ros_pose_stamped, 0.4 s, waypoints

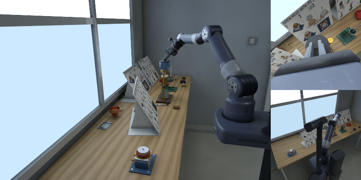R 538 -558 1141, 64 -26 -73, -38 -93 0, 18. Base. Camera 293 1095 1420, 28 -91 -31, -96 -28 -4
pose: {position: {x: 0.5381, y: -0.5583, z: 1.1411}, orientation: {x: 0.912, y: -0.179, z: 0.363, w: 0.072}}
gripper: {position: 0.0178}
base: {forward: 0.0000, left: 0.0000, turn_left: 0.000}

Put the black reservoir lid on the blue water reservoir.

pose: {position: {x: 0.5382, y: -0.5579, z: 1.1339}, orientation: {x: 0.911, y: -0.179, z: 0.363, w: 0.072}}
gripper: {position: 0.0009}
base: {forward: 0.0000, left: 0.0001, turn_left: 0.000}
